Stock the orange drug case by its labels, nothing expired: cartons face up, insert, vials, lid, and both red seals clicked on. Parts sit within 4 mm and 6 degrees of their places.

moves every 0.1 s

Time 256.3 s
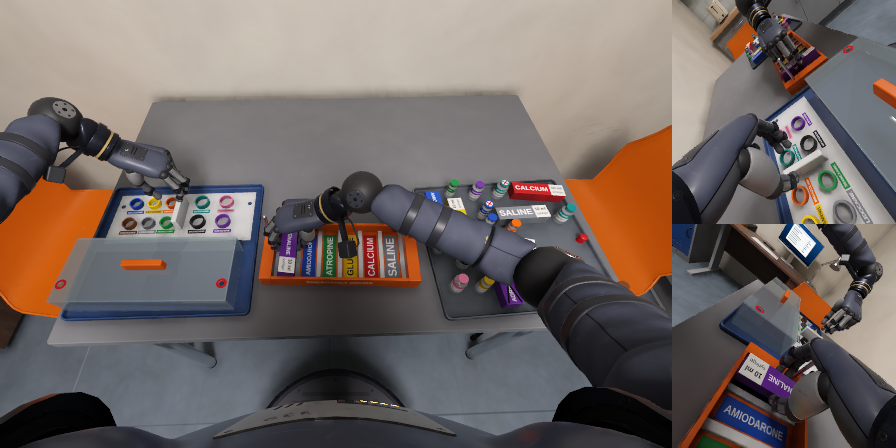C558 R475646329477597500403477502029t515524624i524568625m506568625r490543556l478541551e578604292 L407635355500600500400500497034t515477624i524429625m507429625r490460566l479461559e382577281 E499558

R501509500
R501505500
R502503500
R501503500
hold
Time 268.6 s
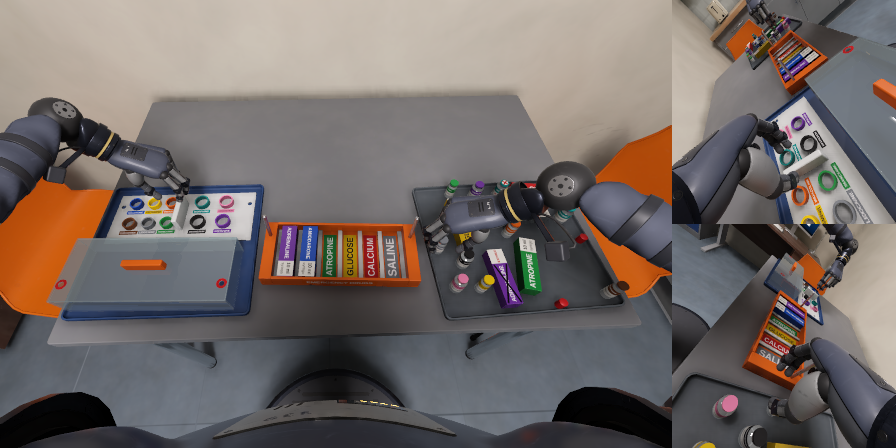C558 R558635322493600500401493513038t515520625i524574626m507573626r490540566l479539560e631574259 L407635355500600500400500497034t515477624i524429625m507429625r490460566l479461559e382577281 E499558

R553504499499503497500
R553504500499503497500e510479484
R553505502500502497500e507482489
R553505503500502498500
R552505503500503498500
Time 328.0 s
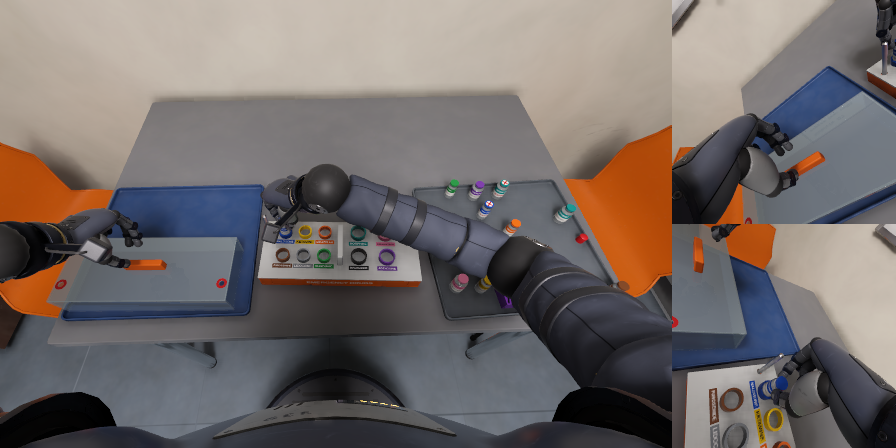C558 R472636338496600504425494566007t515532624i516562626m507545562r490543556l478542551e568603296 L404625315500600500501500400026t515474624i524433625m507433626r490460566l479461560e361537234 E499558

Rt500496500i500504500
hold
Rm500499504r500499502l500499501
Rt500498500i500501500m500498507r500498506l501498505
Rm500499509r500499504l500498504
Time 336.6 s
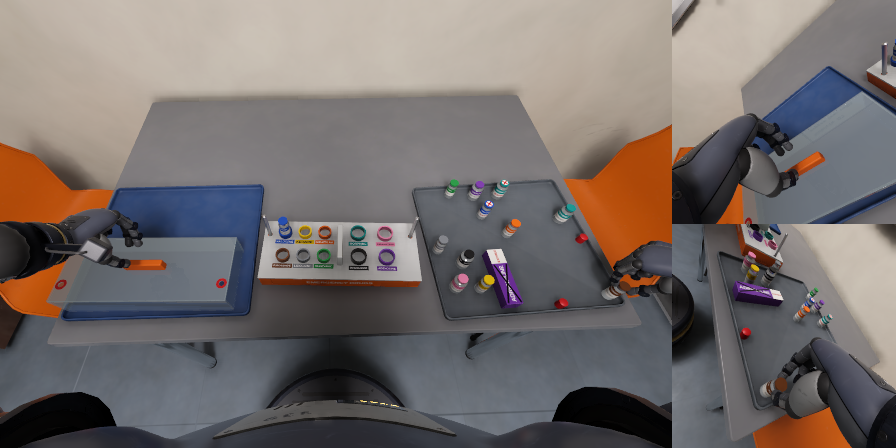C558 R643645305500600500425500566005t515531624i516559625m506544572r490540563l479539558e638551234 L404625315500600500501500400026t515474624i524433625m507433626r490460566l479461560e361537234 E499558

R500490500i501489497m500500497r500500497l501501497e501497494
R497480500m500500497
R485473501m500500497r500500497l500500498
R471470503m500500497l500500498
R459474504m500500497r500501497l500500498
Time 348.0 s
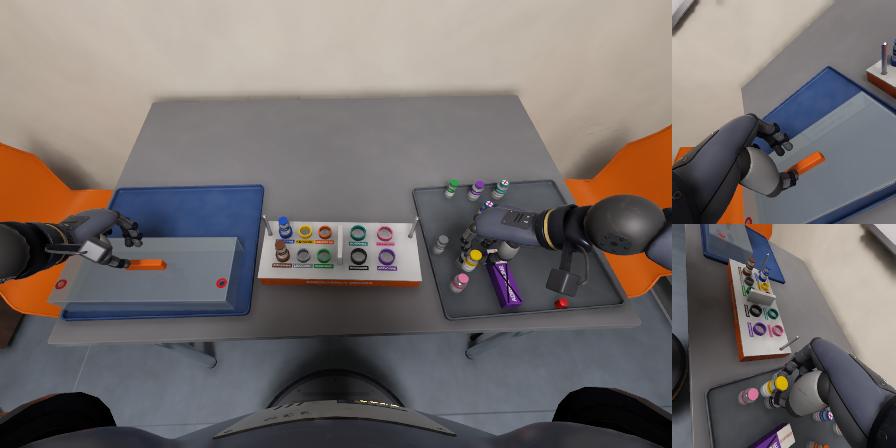C558 R564625313500600500425500566005t515533624i516561625m507544567r490540559l479539553e638549249 L404625315500600500501500400026t515474624i524433625m507433626r490460566l479461560e361537234 E499558

R452484515m500500497e488497551
R451488515501500501500r499501499l500501499e483499554
R450493514e477503555
R450495515e474502554
R450497516501500501500t502511497m500501499r500501499l500501499
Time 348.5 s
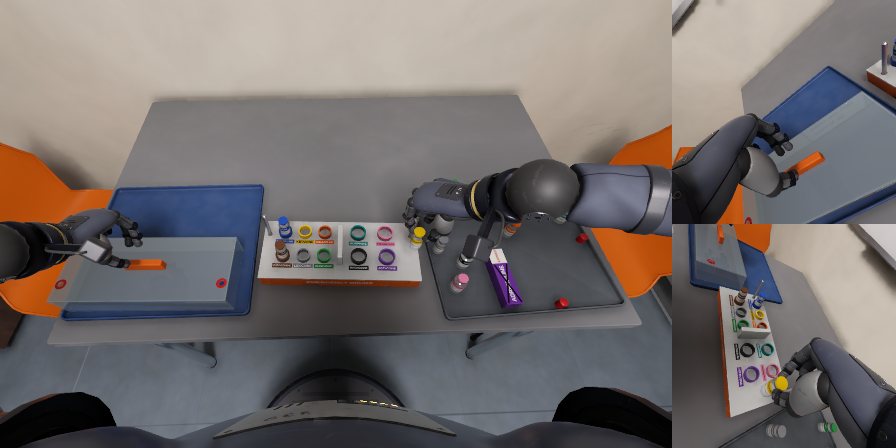C558 R536618321499600501425499566005t515533624i516561625m507544563r490541557l478541552e627549278 L404625315500600500501500400026t515474624i524433625m507433626r490460566l479461560e361537234 E499558

R450499516
R450502515
R450504515500500501500
R450506515e458510536
R451508515501500501500e455510532
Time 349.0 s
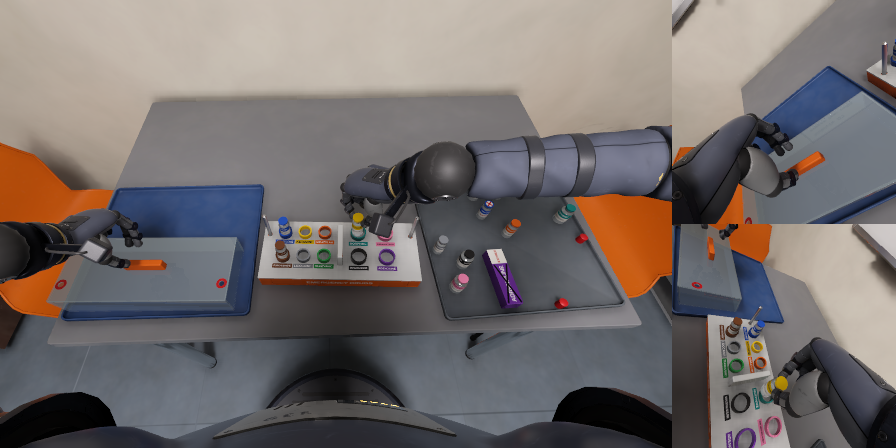C558 R508620330498600501425498566005t515533624i516561625m507545563r490542556l478542551e606554302 L404625315500600500501500400026t515474624i524433625m507433626r490460566l479461560e361537234 E499558

R452511515e455512527
R453514514501500501500e455515522
R459517512e460516516
R468519510e468516510
R480516507e479512505
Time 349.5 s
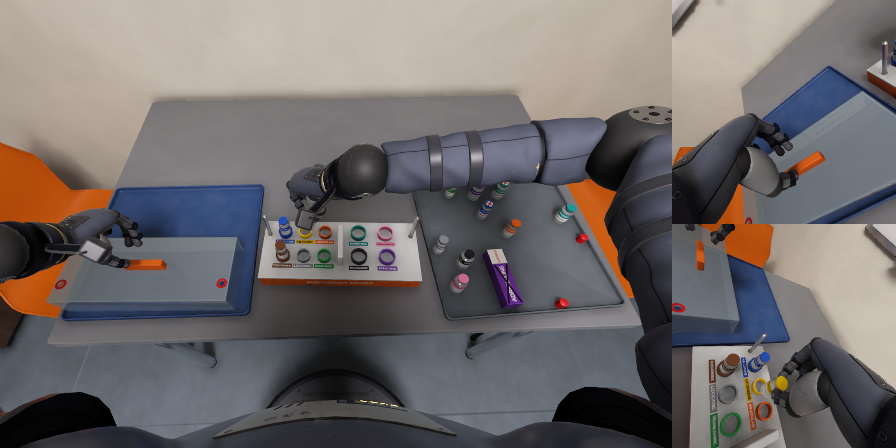C558 R485628337498600502424497566005t515533624i516561625m507545563r490542556l478542551e583562313 L405625315500600500501500400026t515474624i524433625m507433626r490460566l479461560e362537234 E499558

R492508503
hold
hold
hold
hold
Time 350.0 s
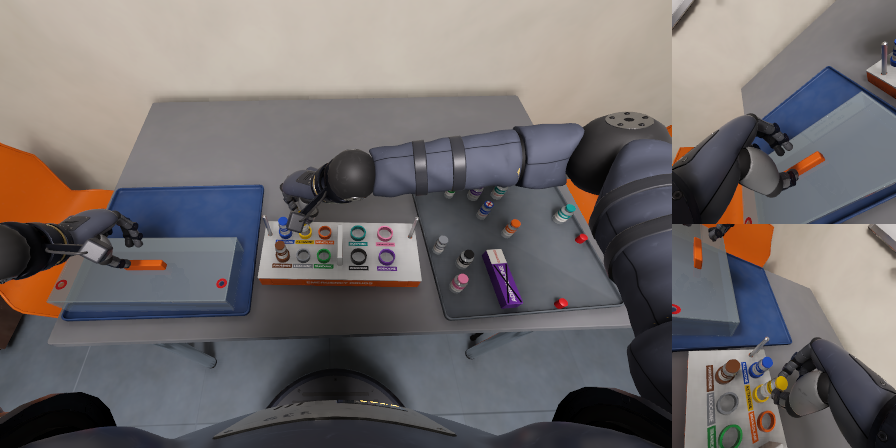C558 R483630338497600502425497566005t515533624i516561625m507545563r490542556l478542551e581563314 L404625315500600500501500400026t515474624i524433625m507433626r490460566l479461560e361537234 E499558

R501505499501500501500
R503509499502500502500
R503511499
R501510500
R500509500
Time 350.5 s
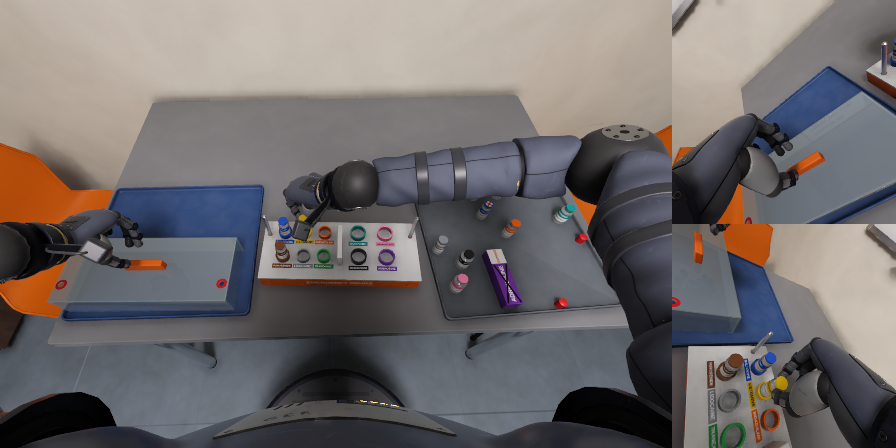C558 R483634338496600504425494565005t515533624i516561625m507545563r490542556l478542551e582567312 L404625315500600500501500400026t515474624i524433625m507433626r490460566l479461560e361537234 E499558

R500508500
hold
R500501500
hold
hold
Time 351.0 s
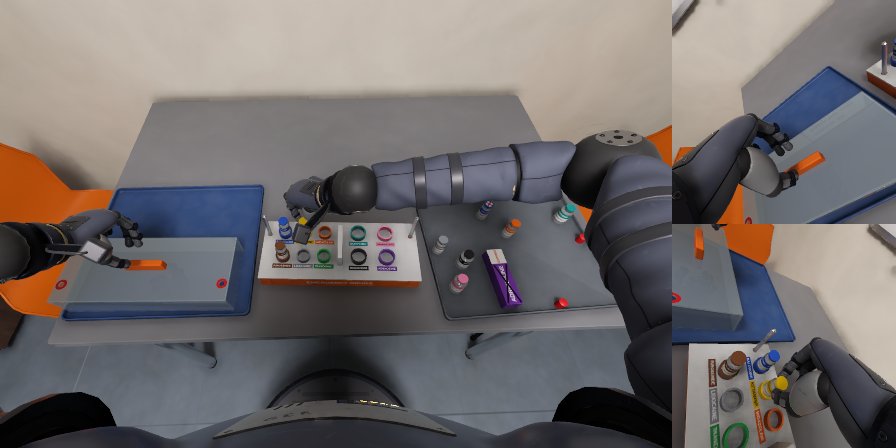C558 R483636338496600504425494565005t515533624i516561625m507545563r490542556l478542551e582568312 L404625315500600500501500400026t515474624i524433625m507433626r490460566l479461560e361537234 E499558

Rt501505499i500494499
Rt500499500i500499500
Rt500498500i500501500
Rt500497500i500503500
Rt500497500i500504500
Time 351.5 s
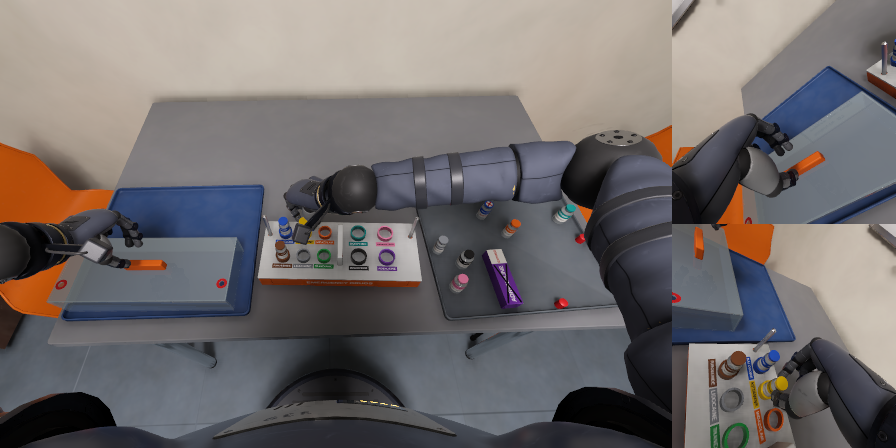C558 R483636338496600504425494565009t515530624i516564626m507545562r490542556l478542551e582568312 L404625315500600500501500400026t515474624i524433625m507433626r490460566l479461560e361537234 E499558

Rt500497500i500504500
Rm500499504r500500503l500499503
Rt500498500m500498507r500499504
Rm499499508r500498508l501498506
Rm499500506l500499503
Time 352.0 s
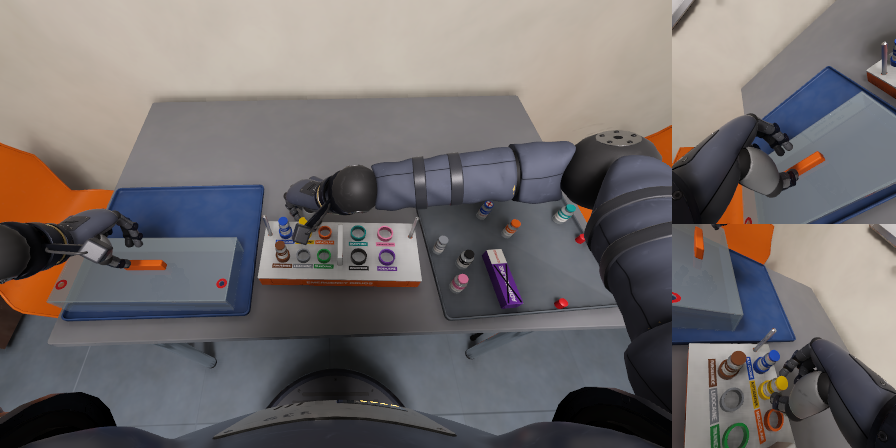C558 R483636338496600504425494565013t515527624i516567626m506543570r490540562l478540556e582568312 L404625315500600500501500400026t515474624i524433625m507433626r490460566l479461560e361537234 E499558

R500494500m500500505l500500503
R500484500m500500502r500500502l500500502
R508474499i499500499m500500502r500500502
R522468498499500499500e522473498
R536468498l501500501e533470492
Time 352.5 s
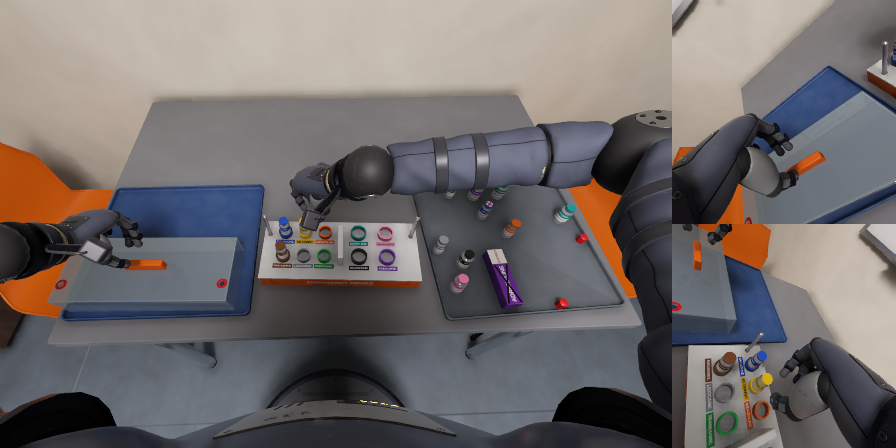C558 R490625338496600504425495566014t515527624i515567625m506544574r490540566l478540558e587561312 L405625315500600500501500400026t515474624i524433625m507433626r490460566l479461560e362537234 E499558

R545474496e541475484
R549481496499500499500
R551487496l500499501
R551492496499500499500
R552497496499500499500
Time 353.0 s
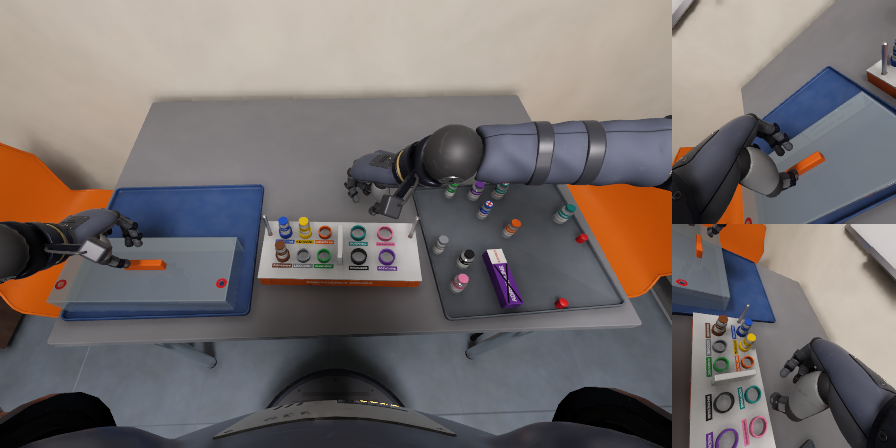C558 R516617335498600503425496566014t515527624i515567625m506544574r490540566l479539560e610551299 L404625315500600500501500400026t515474624i524433625m507433626r490460566l479461560e361537234 E499558

R552501496499500499500e536489465
R553505496499500499500
R551510496499500499500
R550515496499500499500
R547522497499500499500
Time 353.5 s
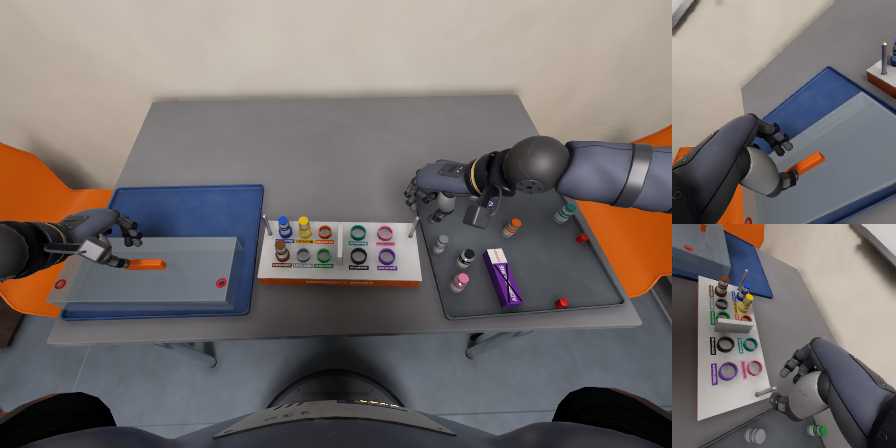C558 R542620333499600501425498566014t515527624i515567625m506544574r490540566l478539560e627549279 L404624315500600500501500400026t515474624i524433625m507433626r490460566l479461560e361537234 E499558

R543528497499500499500
R535531498e508502484
R525531498499500499500e502504494
R514523499
R506511499
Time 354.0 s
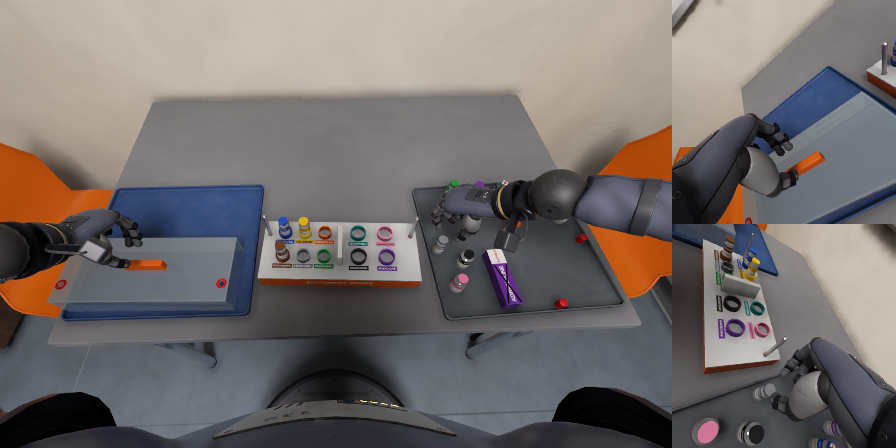C558 R558636332500600500425500566014t515527624i515567625m506544574r490540566l478539560e631551271 L404625315500600500501500400026t515474624i524433625m507433626r490460566l479461560e361537234 E499558

hold
hold
hold
hold
R500505500t500498500i500502500
R500511499
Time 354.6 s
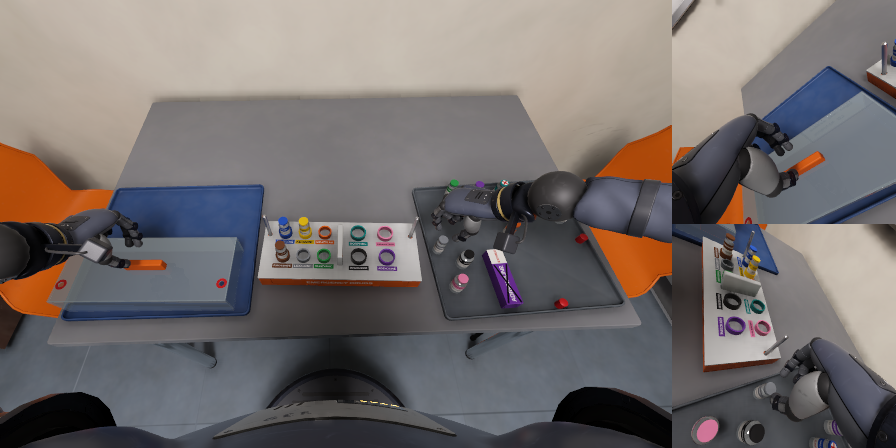C558 R559637332500600500425500566015t515526624i515568625m506544574r490540566l478539560e631552271 L404625315500600500501500400026t515474624i524433625m507433626r490460566l479461560e361537234 E499558

R500515499t500498500
R500515500
R500514500
R500512500
R500507500
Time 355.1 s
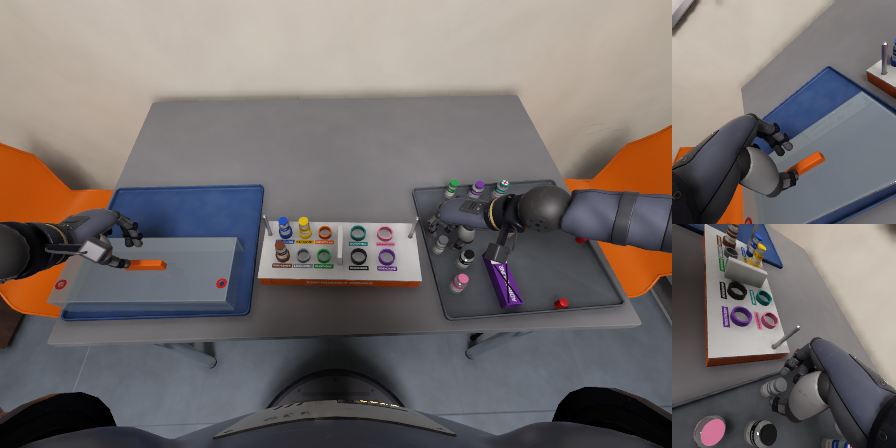C558 R559645331500600500425500566017t515524624i515569625m506544574r490540566l478539560e630555273 L404625315500600500501500400026t515474624i524433625m507433626r490460566l479461560e361537234 E499558

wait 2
Rt500504500i500497500
Rt500505500
Ri500497500
Rt500504500i500496500
Rt500504500
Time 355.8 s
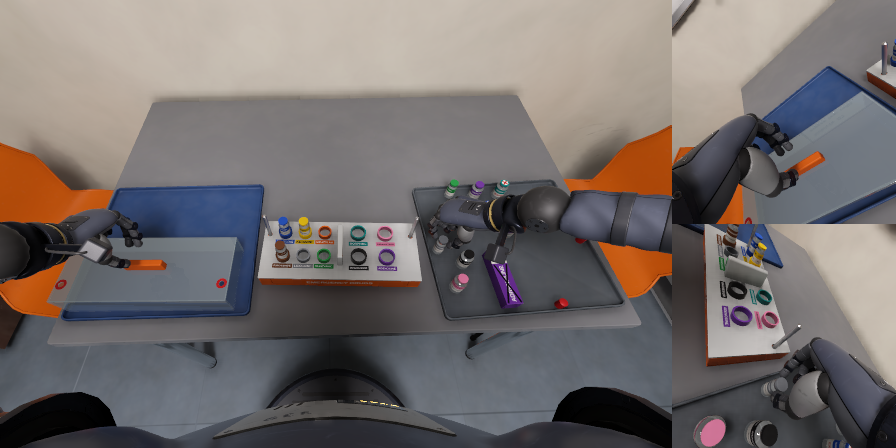C558 R558645332500600500425500566010t515529624i515565625m506544574r490540566l478539560e630555273 L404625315500600500501500400026t515474624i524433625m507433626r490460566l479461560e361537234 E499558

Ri500496500
Rt500504500i500496500
Rt500501500i500499500
Rt501505499i501496499m500500499r500500499l500500499
Rt501509497i501492497m500500497r500500497l501500497
R500499500t501511497i501490497
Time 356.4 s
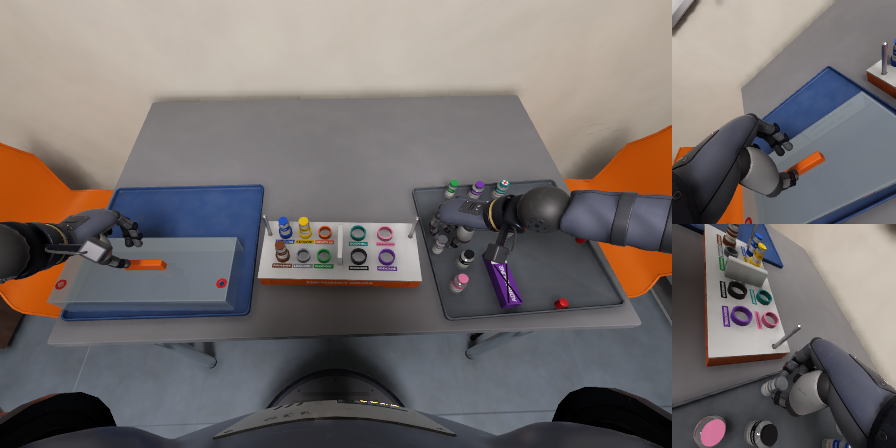C558 R559645332500600500425500566005t515533624i516562625m506544573r490540565l479539558e630555273 L404625315500600500501500400026t515474624i524433625m507433626r490460566l479461560e361537234 E499558

R500490500m500500497r500500497l501501497
R499480499t501510497i502490497m500500497r500500497l501501497
R490469495m500500497r500500497
R480463490m500500497r500500497l500500498
R468465485m500500497r500500497l500500498
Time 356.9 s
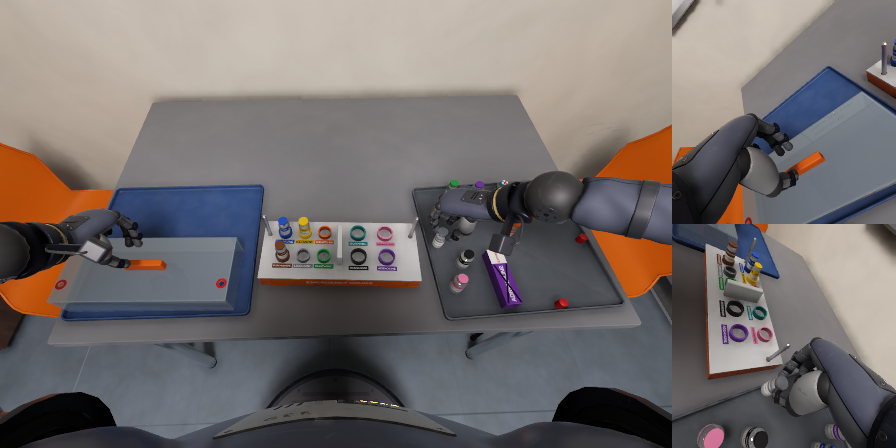C558 R554633330500600500425500566004t515534624i516562625m506544568r490540560l479540554e631552271 L404625315500600500501500400026t515474624i524433625m507433626r490460566l479461560e361537234 E499558

R460472482e495495513
R454479482500500501500m500500497r500501498l500501498e488500523
R452483483e482503530
R450486485501500501500
R448489488m500501498r500501499l500501499
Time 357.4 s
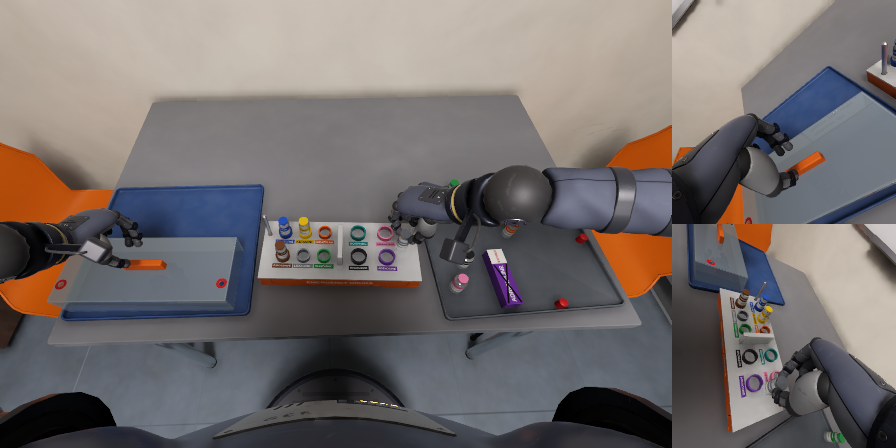C558 R533622321499600501425499566004t515534624i516562625m507544564r490541558l479541552e624552283 L404625315500600500501500400026t515474624i524433625m507433626r490460566l479461560e361537234 E499558

R447493492
R446497497500500501500e457511543
R446502501r499501499e453512540
R447508505501500501500e451513535
R450514507e451519527
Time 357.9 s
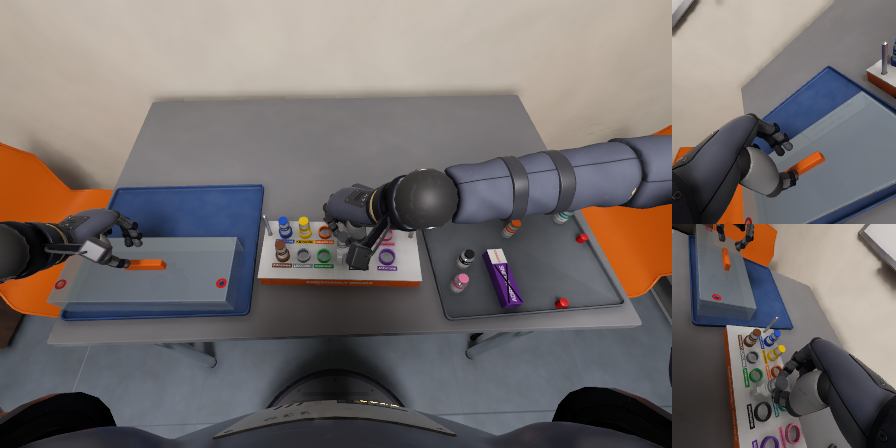C558 R504620319498600501425498566005t515534624i516562625m507545563r490542557l478542551e600559305 L404625315500600500501500400026t515474624i524433625m507433626r490460566l479461560e361537234 E499558

R453518508e454519521
R461520508500500501500
R470519507
R484511504
R496503501501500501500
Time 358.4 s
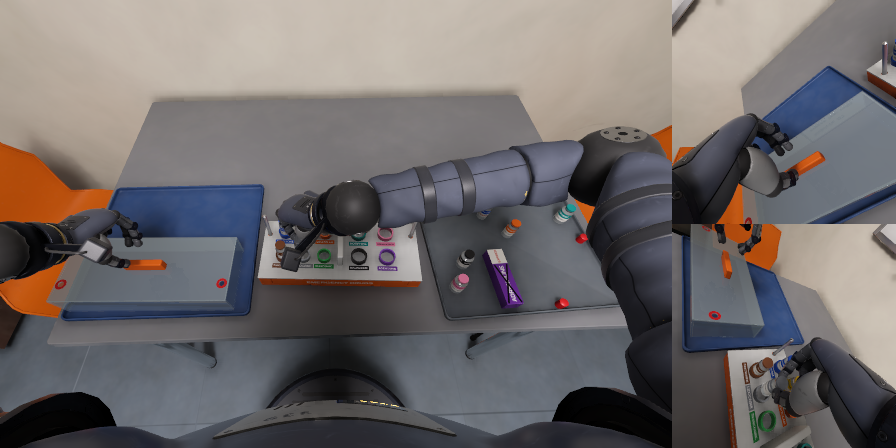C558 R482630323498600502425497566005t515534624i516562625m507545563r490542556l478542551e582567312 L405625315500600500501500400026t515474624i524433625m507433626r490460566l479461560e362537234 E499558

hold
hold
hold
hold
R502505499
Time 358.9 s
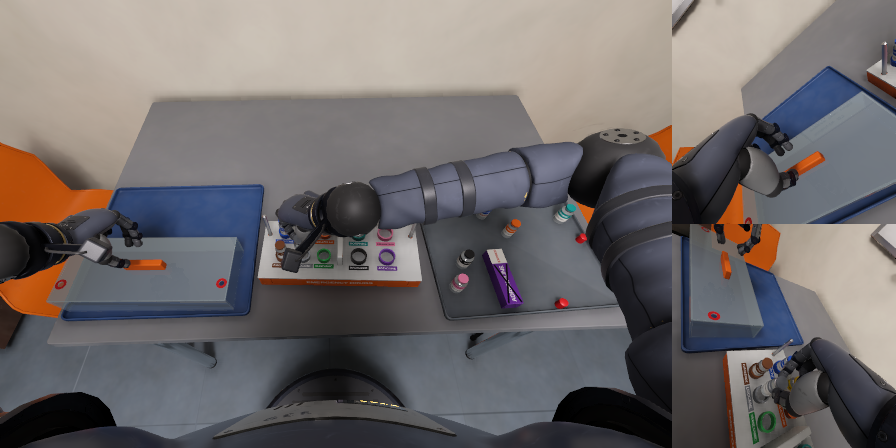C558 R482630323497600502425496566005t515534624i516562625m507545563r490542556l478542551e582568312 L404625315500600500501500400026t515474624i524433625m507433626r490460566l479461560e362537234 E499558

R503510499
R503511500
R501510500
R500509500
R500508500
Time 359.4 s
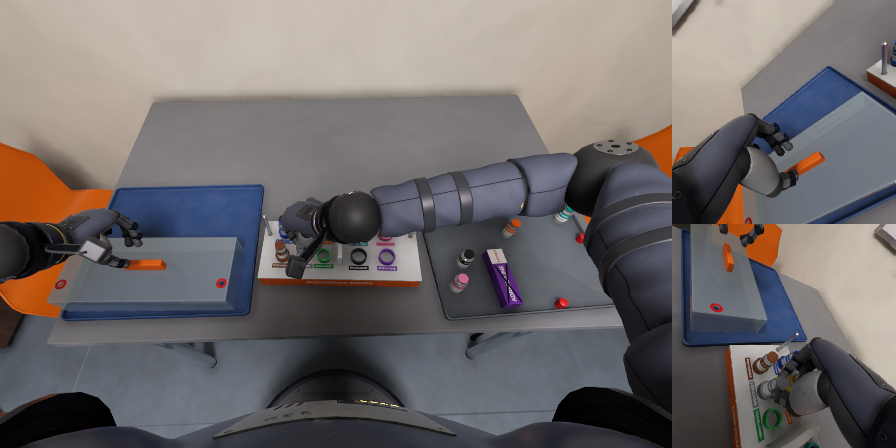C558 R483635323497600502425496566005t515534624i516562625m507545563r490542556l478542551e583571311 L404625315500600500501500400026t515474624i524433625m507433626r490460566l479461560e361537234 E499558

hold
hold
hold
R500500500500500499500t500505499i500495499
Rt500501500i500499500
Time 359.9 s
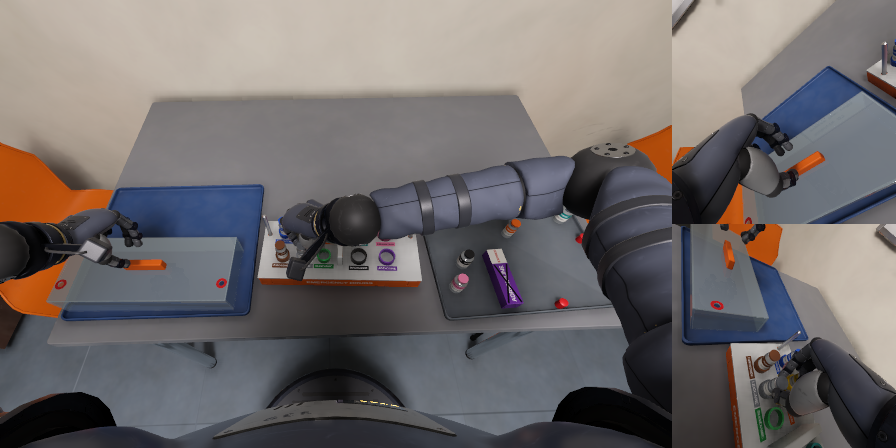C558 R483636323497600502425496566005t515534624i516562625m507545563r490542556l478542551e582572311 L404625315500600500501500400026t515474624i524433625m507433626r490460566l479461560e361537234 E499558

Rt500498500i500501500
Rt500497500i500503500
Rt500497500i500503500
Ri500503500
Rt500497500i500501500m500499505r500499502l500499501
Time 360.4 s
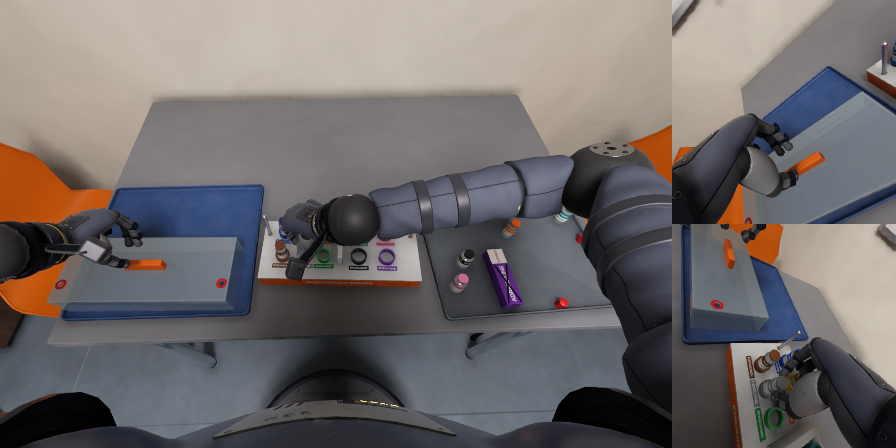C558 R483636323498600502425497566011t515530624i516566625m507545563r490542556l478542551e582572311 L404625315500600500501500400026t515474624i524433625m507433626r490460566l479461560e361537234 E499558

Rt500497500m500498507r500499506l500498505
Rt500497500i499500500m500498508r500500505l500499504
Ri499501500m500498504r500500503l500499503
R500494500m500500502r500500502l501498503
R500484499m500500502r500500502l501499503
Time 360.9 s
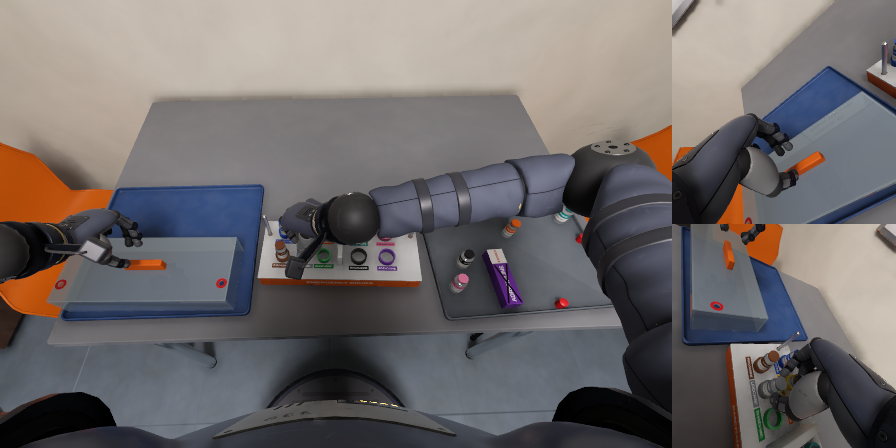C558 R483634323498600502425497566013t515527624i515568625m507542571r490541562l478539557e582571311 L404625315500600500501500400026t515474624i524433625m507433626r490460566l479461560e361537234 E499558

R509474501r500500502e510481502
R524468504r500500502l501500502e525472498
R538470507m500501501r500500502e539471490
R547478508l500500501e545475482
R551485508m500501501r500499501
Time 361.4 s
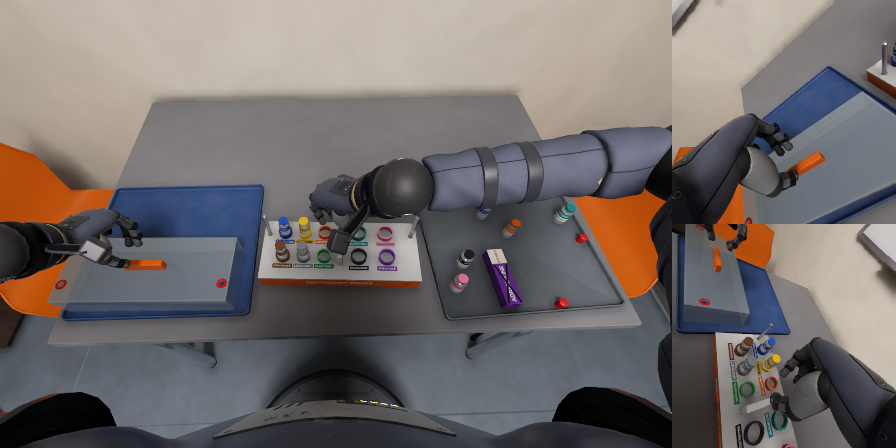C558 R500620326498600503425496566014t515527624i515568625m507543573r490541565l479538559e597559307 L404625315500600500501500400026t515474624i524433625m507433626r490460566l479461560e361537234 E499558

R553491508m499501501
R553496509499500499500
R553499509
R554502509m500500501e536486463
R554504509e531487463
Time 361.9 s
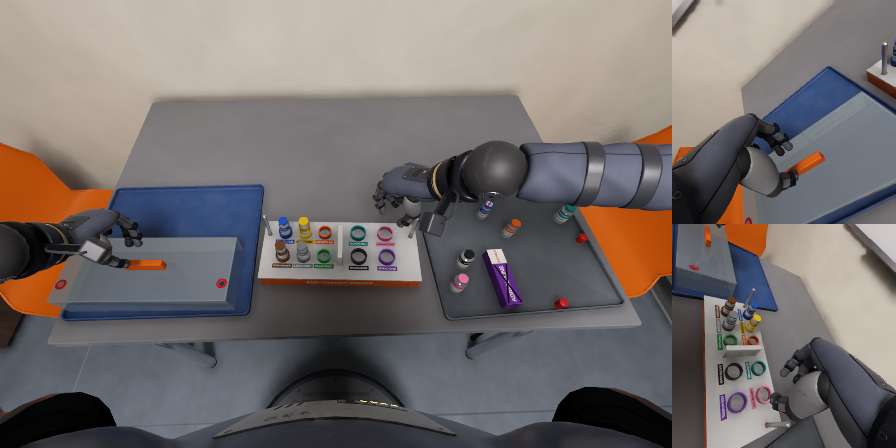C558 R527619330498600502425497566014t515527624i515568625m506543574r490540566l478539559e620551289 L404625315500600500501500400026t515474624i524433625m507433626r490460566l479461560e361537234 E499558

R553505510
R553507509499500499500
R553508509
R553509509
R553511509
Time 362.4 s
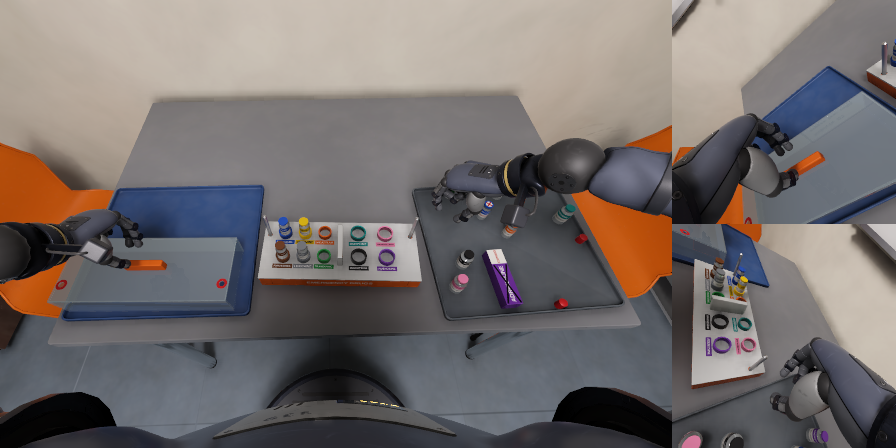C558 R555623335499600501425498566014t515527624i515568625m506543574r490540566l478539559e632549270 L404625315500600500501500400026t515474624i524433625m507433626r490460566l479461560e361537234 E499558

R553512509
R552512509499500499500
R552513509
R551514508
R550515508
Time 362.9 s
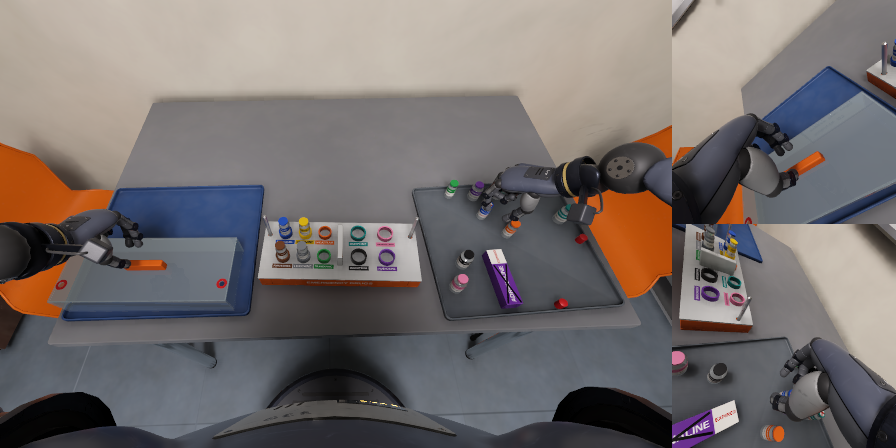C558 R587631340499600500425499566014t515527624i515568625m506543574r490540566l478539559e635550260 L404625315500600500501500400026t515474624i524433625m507433626r490460566l479461560e361537234 E499558

R546516508500499499500
R539514507e499503504
R526510505500500499500
R511504502
R502501500
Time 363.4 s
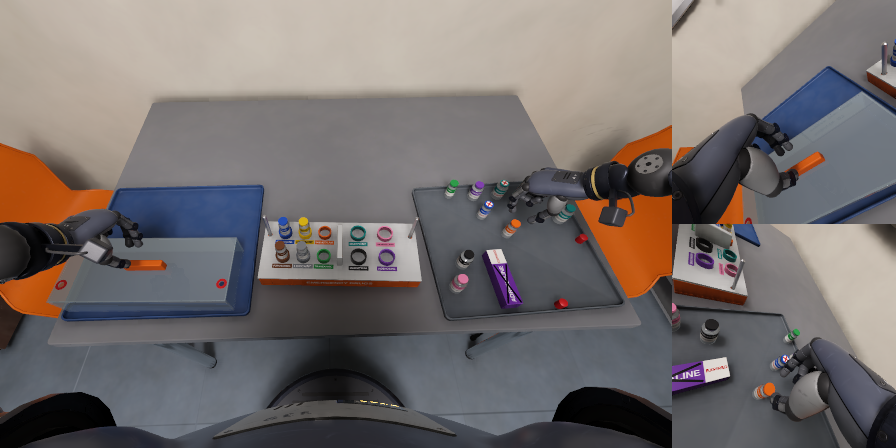C558 R601636342500600500425500566014t515527624i515568625m506543574r490540566l478539559e635552260 L404625315500600500501500400026t515474624i524433625m507433626r490460566l479461560e361537234 E499558

hold
hold
R500505499t500498500i500501500
R500511498
R500515499t500498500i500501500
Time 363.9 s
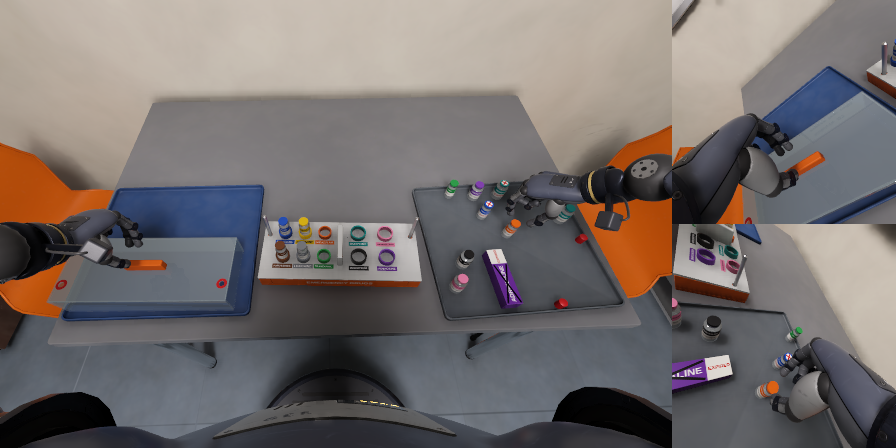C558 R601639342500600500425500566016t515525624i515569625m506543574r490540566l478539559e635553260 L404625315500600500501500400026t515474624i524433625m507433626r490460566l479461560e361537234 E499558

R500515500
R500514500
R500512500
R500507499
hold
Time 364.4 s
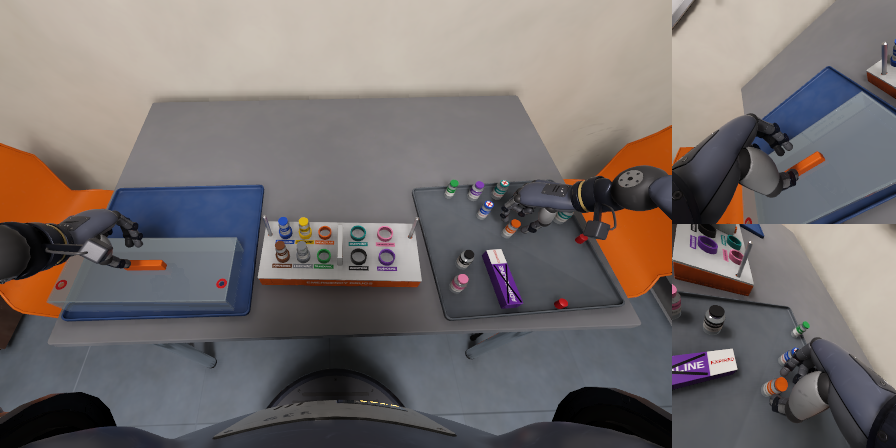C558 R601645342500600500425500566017t515524624i515569625m506543574r490540566l478539559e634555263 L404625315500600500501500400026t515474624i524433625m507433626r490460566l479461560e361537234 E499558

hold
Rt500504500i500495500
Rt500505500
Ri500494500
Rt500504500i500494500
Rt500504500i500494500
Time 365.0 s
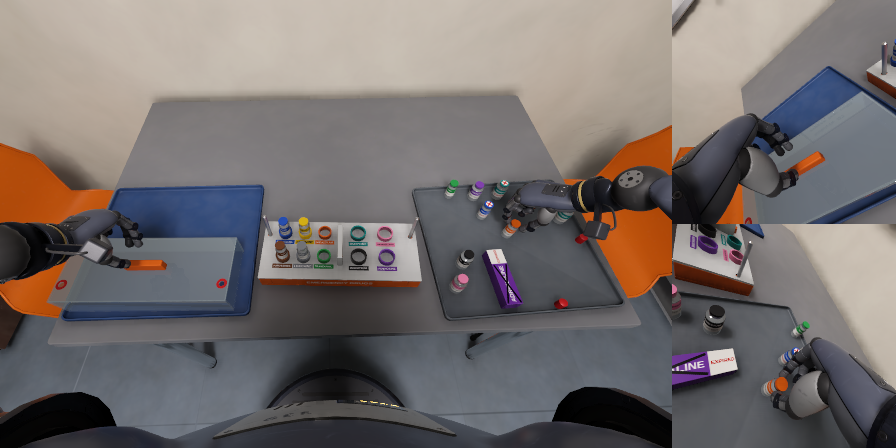C558 R601645342500600500425500566009t515529624i515563626m506543574r490540566l478539559e634555263 L404625315500600500501500400026t515474624i524433625m507433626r490460566l479461560e361537234 E499558

Ri500494500
Rt501502499i501496499
Rt501506498i501493497m500500498r500500498l501501499
Rt501511497i502489496m500500497r500500497l501501497
Rt501512497
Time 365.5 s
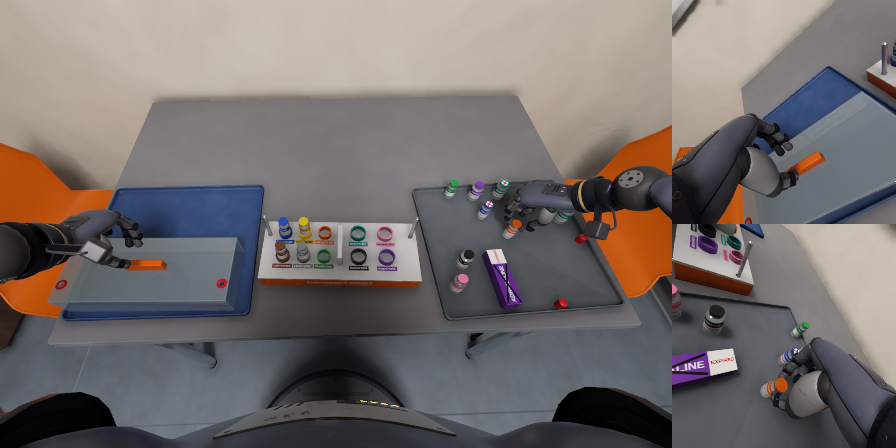C558 R601645342500600500425500566006t515530624i516559625m506544573r490540564l479539558e634555263 L404625315500600500501500400026t515474624i524433625m507433626r490460566l479461560e361537234 E499558

R500499500t501512497m500500497r500500497l501500497
R500491500m500500497r500500497
R498480500m500500497l500500498
R488469500m500500497r500500497l500500498
R477463499
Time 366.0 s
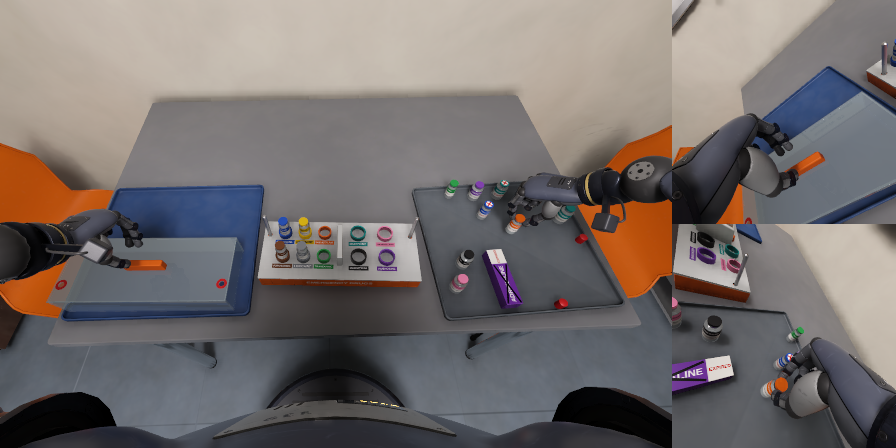C558 R600639342500600500425500566005t515531624i516559625m506544569r490540561l479540555e635553260 L404625315500600500501500400026t515474624i524433625m507433626r490460566l479461560e361537234 E499558

R466464498m500500497r500501497l500501498
R457470498e500490504
R453475498500500501500m500500497l500501498e498491510
R451478498e496493513
R450482498500500501500m500501497r500501499l500501499e494495518
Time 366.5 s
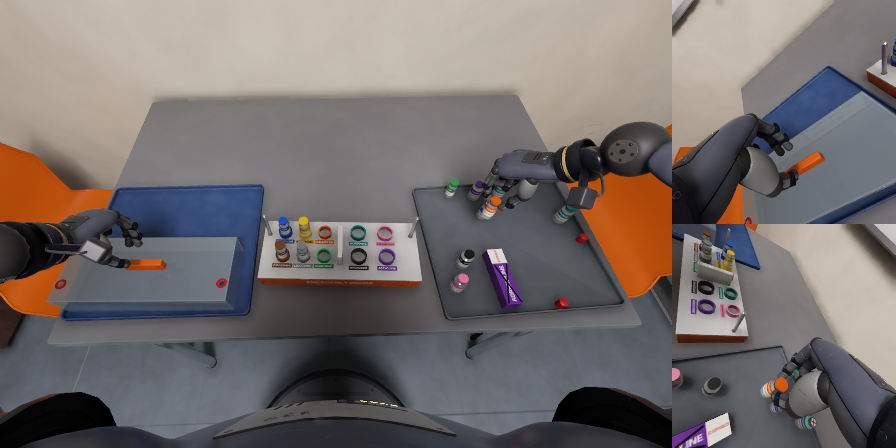C558 R580622341500600500425500566006t515531624i516560625m506544565r490541557l478541552e635547262 L404625315500600500501500400026t515474624i524433625m507433626r490460566l479461560e361537234 E499558

R449483498e492494522
R448486497500500501500e490494525
R448488498r499501499e487495529
R447491498501500501500e485496531
R447492498e479496535
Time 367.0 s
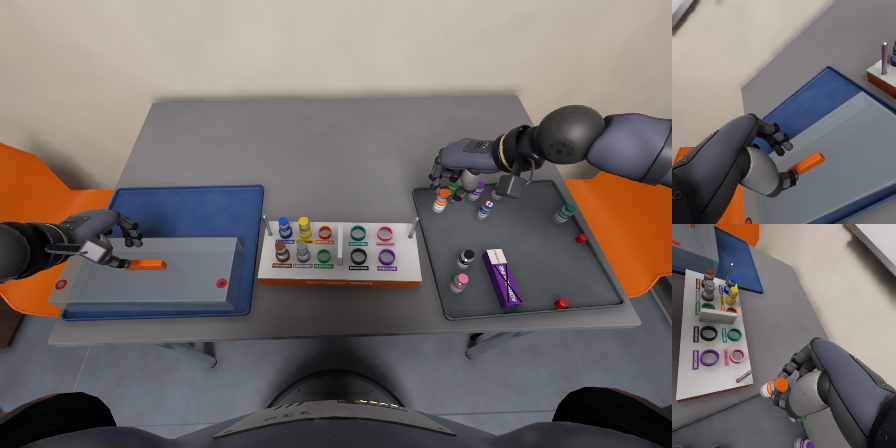C558 R549614340499600501425498566006t515531624i516560625m506545563r490542556l478542551e628545277 L404625315500600500501500400026t515474624i524433625m507433626r490460566l479461560e361537234 E499558

R447495497500500501500
R447497497
R447500497
R447504497501500501500
R448509497
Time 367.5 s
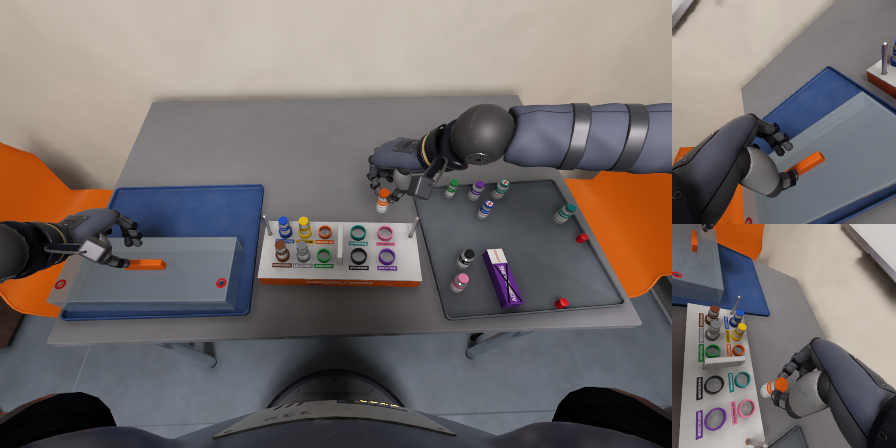C558 R520613339498600502424498565006t515531624i516560625m506545563r490542556l478542551e613546296 L404625315500600500501500400026t515474624i524433625m507433626r490460566l479461560e361537234 E499558

R449514498e460512532
R453521498
R458527498
R469530498
R480527499501500501500
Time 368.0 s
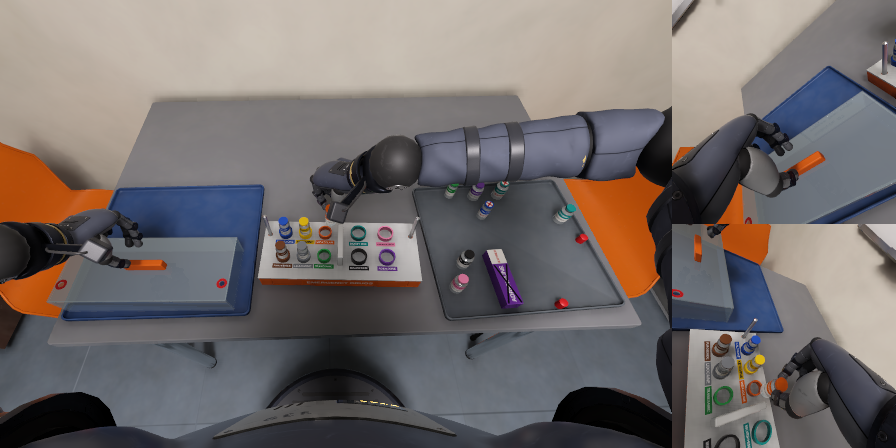C558 R497624338498600502424497565006t515531624i516560625m506545563r490542556l478542551e593557310 L405625315500600500501500400026t515474624i524433625m507433626r490460566l479461560e362537234 E499558

R491517499
hold
hold
hold
R501504500
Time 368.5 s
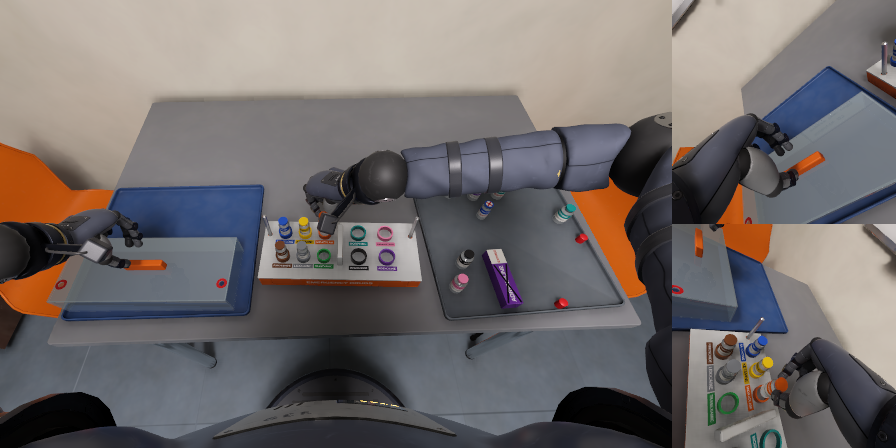C558 R494630338497600503424496565006t515531624i516560625m506545563r490542556l478542551e591561310 L404625315500600500501500400026t515474624i524433625m507433626r490460566l479461560e361537234 E499558

R501509500501500500500
R501511500
R501510500
R500509500t502511497r500501500
R500508500e499503500
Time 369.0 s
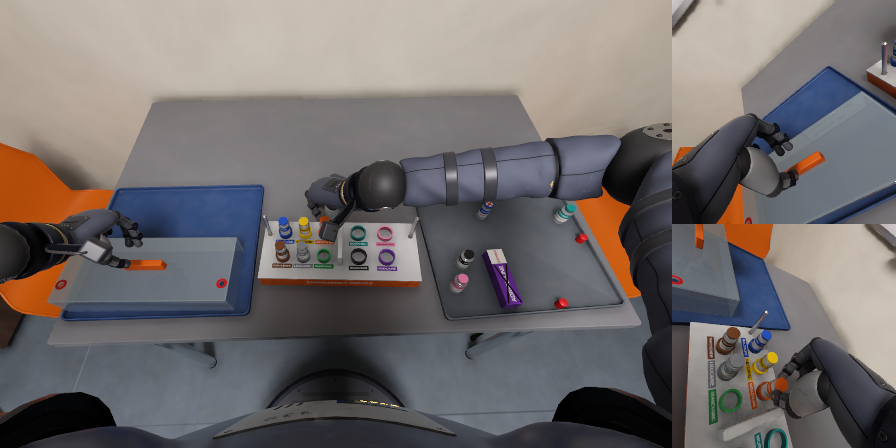C558 R494634338497600503424496565006t515531624i516560625m506545563r490542556l478542551e591564310 L404625315500600500501500400026t515474624i524433625m507433626r490460566l479461560e361537234 E499558

Re498500501
R500501500
hold
hold
Rt501508498i501492498
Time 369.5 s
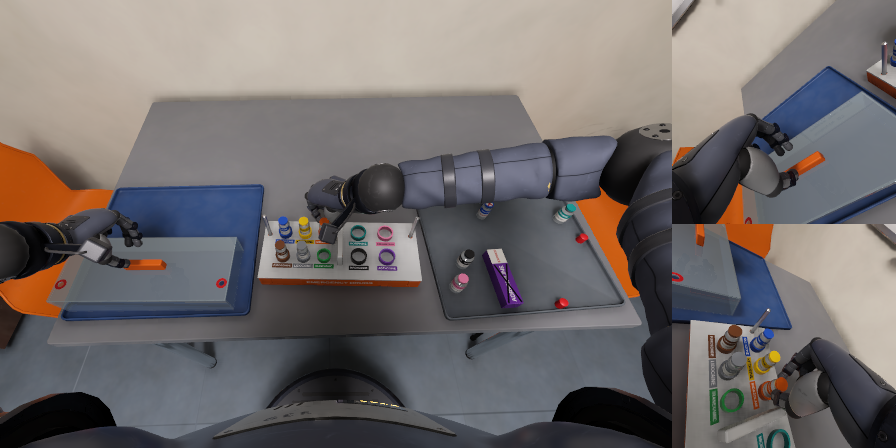C558 R494636338497600504424496565006t515531624i516560625m506545563r490543556l478542551e590564310 L404625315500600500501500400026t515474624i524433625m507433626r490460566l479461560e361537234 E499558

Rt500503499i500497499
Rt500499500i500501500
Rt500498500i500502500
Rt500497500i500503500
Rt500496500i499504500
Ri499505500m500499505r500499502l501498502
